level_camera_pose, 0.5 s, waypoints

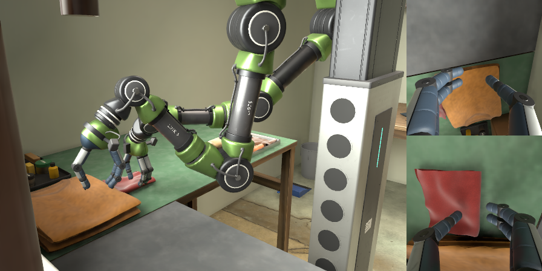R -229 492 1093, -5 100 2, 78 5 -63, 43, tips 0 -31 146, 12 30 146, -12 30 147. L -259 364 789, -12 99 -7, -83 -14 -54, 40, tips 0 29 145, 12 -28 147, -12 -28 147. Base. Camera 534, 0 30 95, 100 1 0
R443623523495600502578505437043t500500500i500500500m500500500 L435591447488599493417486446040t500500500i500500500m500500500 B500500500

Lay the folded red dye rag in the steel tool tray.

R443629523496600503577505437043
